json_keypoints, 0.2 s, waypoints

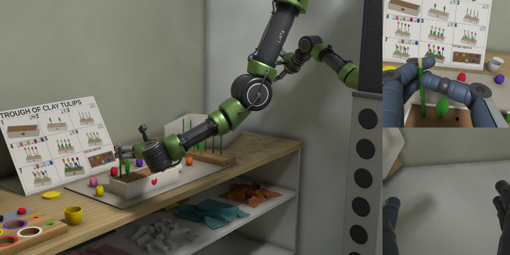R 572 -253 362, 99 -7 -12, 12 0 99, 126, tips 0 -75 146, 12 74 147, -12 74 147. L 490 582 150, 98 14 -15, 15 -99 2, 0, tips 0 -21 123, 12 -23 148, -12 -26 148. Base. Camera -872 1472 611, 73 -64 -23, -66 -75 0
{"right": {"points": [452.9, -244.5, 376.9, 563.0, -252.6, 289.9, 580.5, -253.0, 435.0], "thumb": [0.0, -74.9, 145.6], "index": [11.5, 73.7, 146.7], "middle": [-11.5, 73.7, 146.7]}, "left": {"points": [372.6, 565.5, 168.2, 491.5, 572.4, 150.3, 488.6, 592.2, 149.8], "thumb": [0.0, -20.8, 122.7], "index": [11.5, -23.2, 147.6], "middle": [-11.5, -26.3, 147.8]}, "base": [0.0, 0.0, 0.000]}

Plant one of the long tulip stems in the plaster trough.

{"right": {"points": [453.0, -244.6, 376.8, 563.1, -252.5, 289.9, 580.6, -253.2, 434.9], "thumb": [0.0, -74.8, 145.6], "index": [11.5, 73.6, 146.8], "middle": [-11.5, 73.6, 146.8]}, "left": {"points": [372.8, 565.2, 164.9, 491.7, 572.1, 146.7, 488.8, 591.9, 146.2], "thumb": [0.0, -21.7, 122.3], "index": [11.5, -19.7, 146.9], "middle": [-11.5, -22.9, 147.2]}, "base": [-0.1, 0.2, 0.000]}
